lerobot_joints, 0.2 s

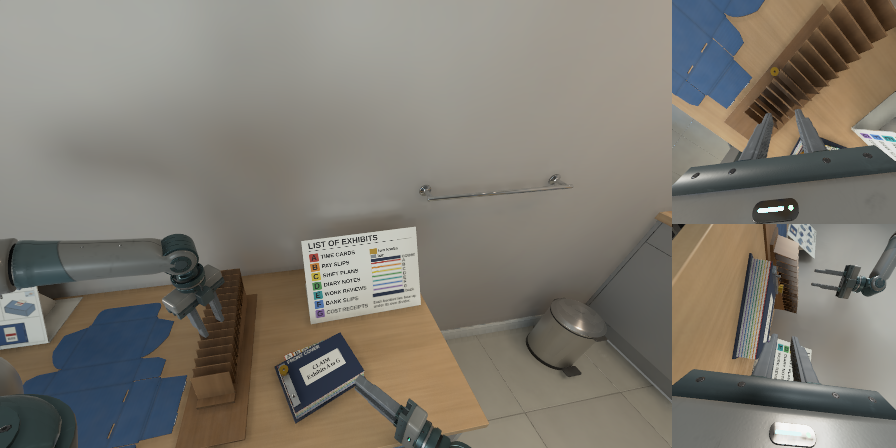R joints 45 28 -114 89 -110 -38 -114, 454 85 102, 34 94 -5, 2 5 100, 24. L joints 64 83 -90 117 75 -68 -61, 415 503 201, 0 0 -100, 99 -14 0, 42. Torso joints 911. Base. Camera 137 33 852, 75 29 -59, 36 -93 0
{"right_j1.pos": 44.6, "right_j2.pos": 27.8, "right_j3.pos": -113.8, "right_j4.pos": 89.0, "right_j5.pos": -110.3, "right_j6.pos": -37.9, "right_j7.pos": -114.0, "right_grip.pos": 19, "left_j1.pos": 63.9, "left_j2.pos": 83.5, "left_j3.pos": -89.7, "left_j4.pos": 117.2, "left_j5.pos": 74.8, "left_j6.pos": -68.5, "left_j7.pos": -61.3, "left_grip.pos": 33, "t1.pos": 911.3, "forward.pos": 0.0, "left.pos": 0.0, "turn_left.pos": 0.0}

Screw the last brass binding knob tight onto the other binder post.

{"right_j1.pos": 44.6, "right_j2.pos": 27.8, "right_j3.pos": -113.8, "right_j4.pos": 89.0, "right_j5.pos": -110.3, "right_j6.pos": -37.9, "right_j7.pos": -114.0, "right_grip.pos": 19, "left_j1.pos": 63.3, "left_j2.pos": 85.7, "left_j3.pos": -89.1, "left_j4.pos": 114.4, "left_j5.pos": 76.8, "left_j6.pos": -67.3, "left_j7.pos": -54.6, "left_grip.pos": 33, "t1.pos": 911.4, "forward.pos": 0.1, "left.pos": 0.0, "turn_left.pos": 0.0}
